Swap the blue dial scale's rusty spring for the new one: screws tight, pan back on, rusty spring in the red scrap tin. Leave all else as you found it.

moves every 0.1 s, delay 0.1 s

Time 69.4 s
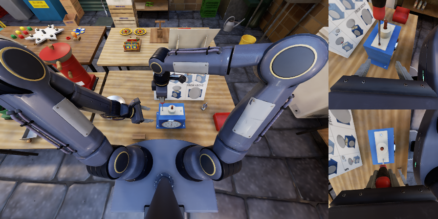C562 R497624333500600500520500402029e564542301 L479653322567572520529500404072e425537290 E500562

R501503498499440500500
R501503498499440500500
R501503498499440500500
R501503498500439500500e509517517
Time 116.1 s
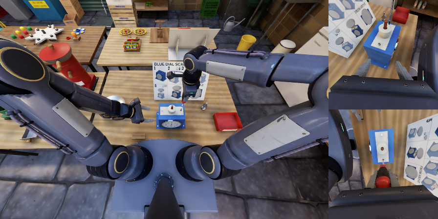C562 R527622332500600500510500600029e574534277 L479653322567572520529500404072e425537289 E500562

R501501499501535500500
R501503499500515500500
R500504499
R500504499500496500500
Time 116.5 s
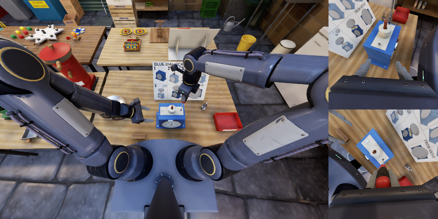C562 R527623333500600501558499581029e573533277 L479653322567572520529500404072e425537290 E500562

R500503499500477500500
R500503499500455500500
R500503499500443500500
R500503499500440500500
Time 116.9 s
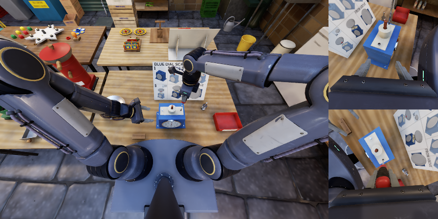C562 R527623333500600501531499595029e573533278 L479653322567572520529500404072e425537290 E500562

R500503499500440500500e508504506
R500503499500439500500
R501503499500441501500
R501503498500440501500
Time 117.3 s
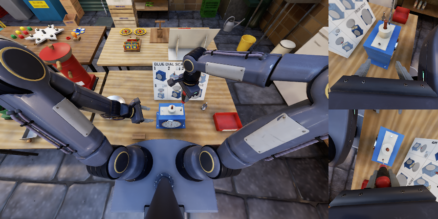C562 R527623333500600501451500587029e576535279 L479653323567572520529500404072e425537290 E500562

R500503498500440500500
R499503498500439500500
R500503498500439500500
R500502498500440500500
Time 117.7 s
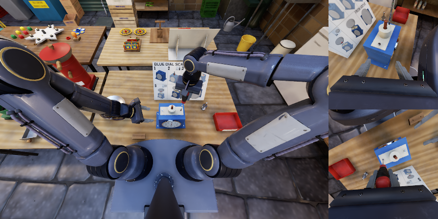C562 R527623333500600500401500510029e578536281 L479653322567572520529500404072e425537290 E500562

R500503498500441500500e509506509
R500503499499440500500
R501503499499441500500
R501503498500440500500
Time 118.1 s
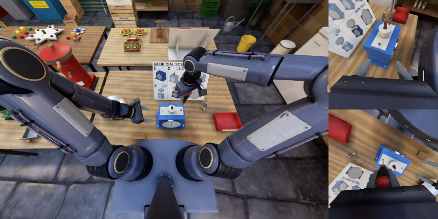C562 R526623333500600500426500433029e581538284 L479654322567572520529500404072e425537290 E500562

R501502498500441500500
R501502498500439500500
R501502498499440500500e510510511
R501503498500440500500
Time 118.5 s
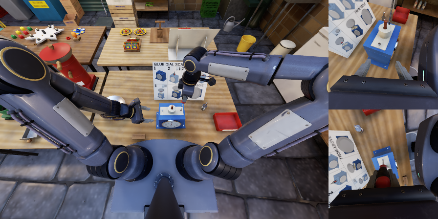C562 R527623333500600500499500400029e584541286 L479653322567572520529500404072e425537290 E500562

R501503498500439500500
R500502498500440499500
R500502499500440499500e513515515
R501502499500440500500
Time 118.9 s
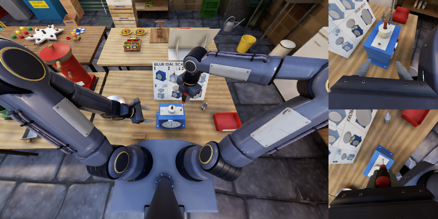C562 R526623332501600500574500433029e589545290 L479653322567572520529500404072e425537290 E500562

R502502499499439500500
R501502499500441500500
R500502499500440500500e514522518
R501502499500440500500
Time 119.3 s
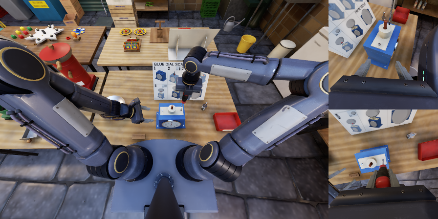C562 R527623333501600500600499510029e594552296 L479653322567572520529500404072e425537290 E500562

R501502499500439500500
R501502499500445500500
R500502499500464500500
R500502499500485500500
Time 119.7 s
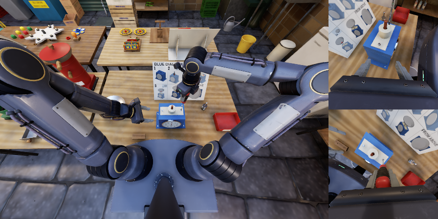C562 R527623333500600501568499573029e598559300 L479653322567572520529500404072e425537290 E500562

hold
hold
R501498499
R501494499500503500500
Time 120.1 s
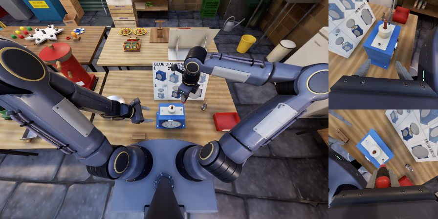C562 R527623333500600501558499581029e598560301 L479653322567572520529500404072e425537290 E500562

R500493499500521500500
R499496498500541500500e493483488
R500499498500553500500e491481486
R500500499500555500500
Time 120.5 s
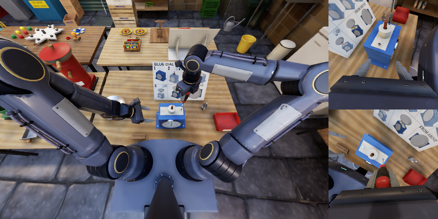C562 R527621332500600500589500545029e596554297 L479653322567572520529500404072e425537290 E500562

R500499499500555500500
R500499499501555500500
R500499499501554500500
R500499499500556500500
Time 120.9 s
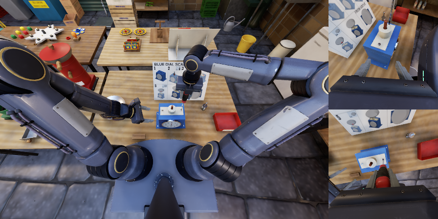C562 R527622332501600500595500469029e590546290 L479653322567572520529500404072e425537290 E500562

R500499499500555500500e490490492
R500500499500554500500
R500500499500555500500
R500499498500555500500
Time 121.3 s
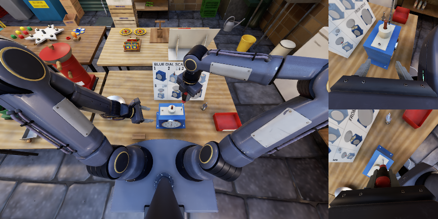C562 R527622332500600500544499410029e586542287 L479653322567572520529500404072e425537290 E500562

R500499498500554500500
R500499499500555500500
R500499499500555500500
R500499499500555500500
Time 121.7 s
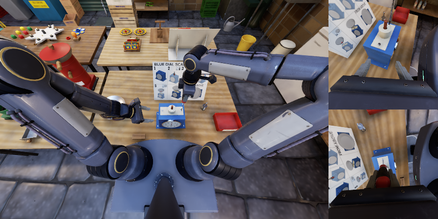C562 R527622332500600499479500402029e583539284 L479653322567572520529500404072e425537290 E500562

R500500499500555500500
R500500499500554500500e496498497
R500499499500555500500
R500499499500555500500
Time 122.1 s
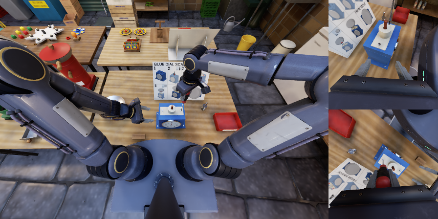C562 R527622332500600499411500455029e580537281 L479653322567572520529500404072e425537289 E500562

R500499499500555500500
R500500499500556501500
R500499499500555500500
R500499499500551500500
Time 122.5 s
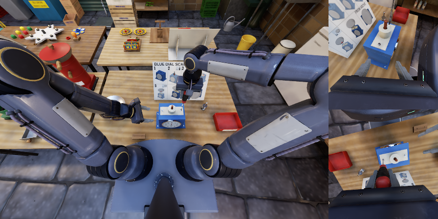C562 R527622332499600500405499531029e577535279 L479653322567572520529500404072e425537290 E500562

R500501499500534500500
R500503499
R500504499501502500500
R500504499500496500500
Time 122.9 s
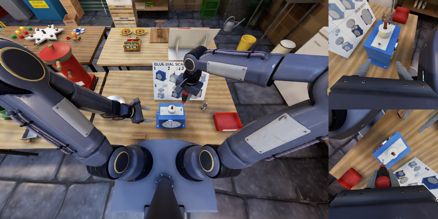C562 R527623333500600500418499558029e576535279 L479653322567572520529500404072e425537290 E500562

R500503498500478500500
R500503498500458500500e506504507
R500503498500446500500
R501503499499442500500
